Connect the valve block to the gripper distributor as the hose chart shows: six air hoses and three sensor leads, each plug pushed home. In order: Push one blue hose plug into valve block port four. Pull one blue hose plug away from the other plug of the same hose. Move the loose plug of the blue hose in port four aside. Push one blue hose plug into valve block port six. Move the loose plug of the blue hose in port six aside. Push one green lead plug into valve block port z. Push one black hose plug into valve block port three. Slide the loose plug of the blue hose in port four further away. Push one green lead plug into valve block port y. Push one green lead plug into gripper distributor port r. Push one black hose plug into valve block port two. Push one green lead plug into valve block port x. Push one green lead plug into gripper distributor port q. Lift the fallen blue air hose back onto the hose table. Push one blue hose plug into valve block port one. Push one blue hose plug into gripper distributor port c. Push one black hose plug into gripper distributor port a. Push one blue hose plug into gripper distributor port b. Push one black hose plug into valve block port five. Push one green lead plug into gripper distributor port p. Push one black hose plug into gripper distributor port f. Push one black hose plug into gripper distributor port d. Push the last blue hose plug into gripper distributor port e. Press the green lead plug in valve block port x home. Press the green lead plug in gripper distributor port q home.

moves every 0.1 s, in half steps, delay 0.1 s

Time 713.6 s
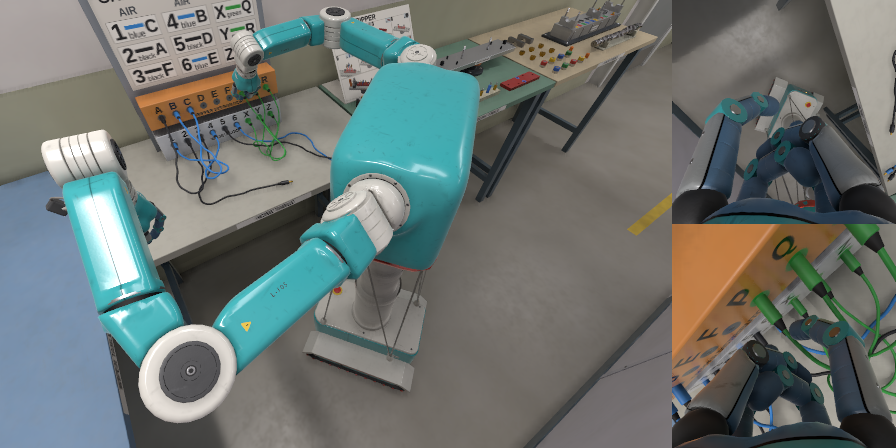C551 R427643500473587541547550427000t500518595i515500623m500484567r485500623e501598522 L413619338484598513425479563000t500482595i515500623m500516567r485500623e458597276

R543498432496500496500
R546510426496500496500
R548514424494500496500e485498487
R546516424494500496500e484486481 Le502500498
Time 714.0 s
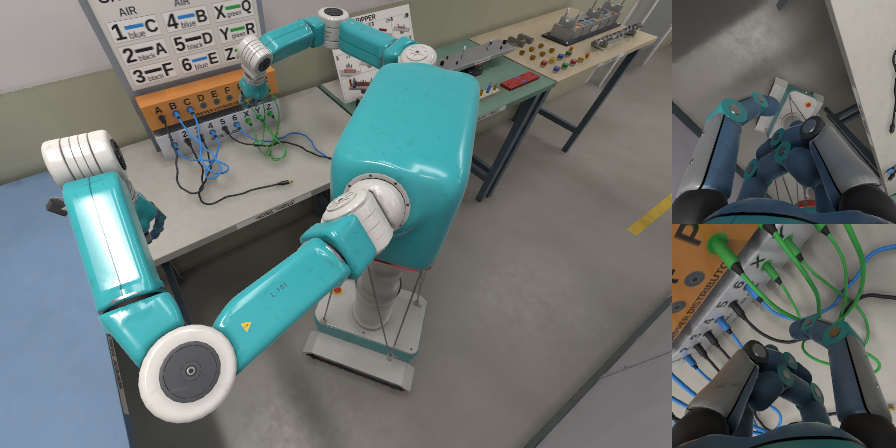C551 R436644486475589539548546425000t500518595i515500623m500484567r485500623e499598521 L413619338484598513425480563000t500482595i515500623m500516567r485500623e458597276

R543514430496502496500e484480481
R534512447496502496500e484480479
R523506464e491488489
R513500483e496498494
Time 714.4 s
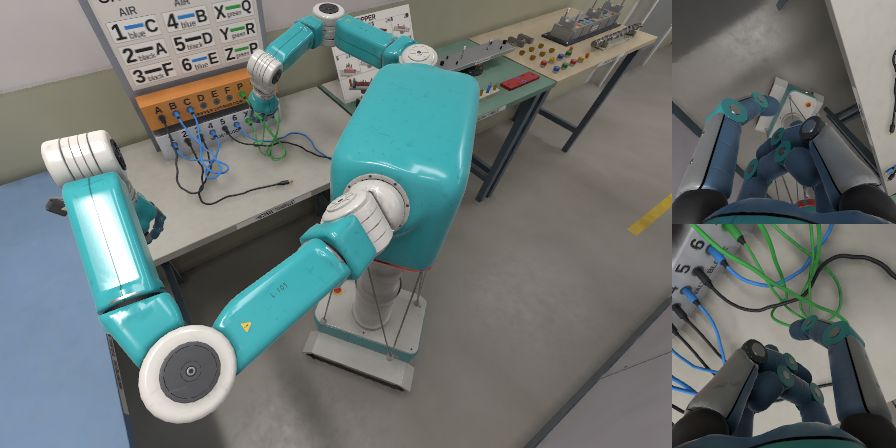C551 R445647472477590536549543424000t500518595i515500623m500484566r485500623e496594516 L413619338484598513425479563000t500482595i515500623m500516567r485500623e458597276

R506500496e498498496
hold
hold
hold
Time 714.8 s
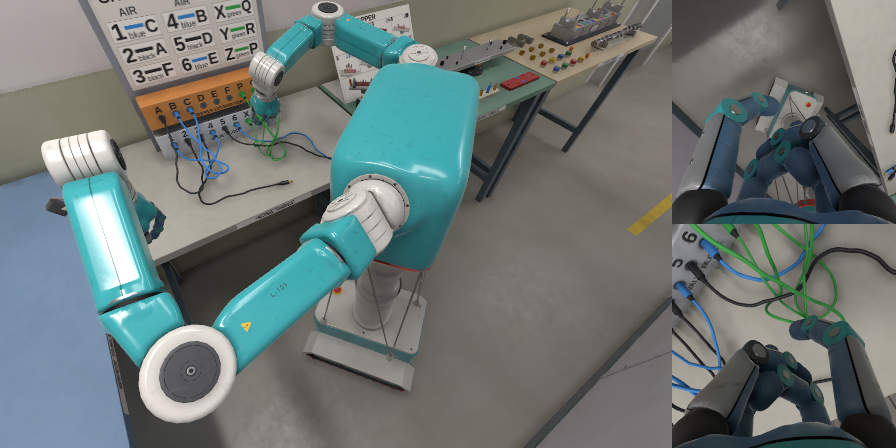C551 R445648472477591536549542424000t500518595i515500623m500484567r485500623e495593516 L413620338484598513425479563000t500482595i515500623m500516567r485500623e458597276

B500500494
B500500484
B500500471
L502496502 B500499460
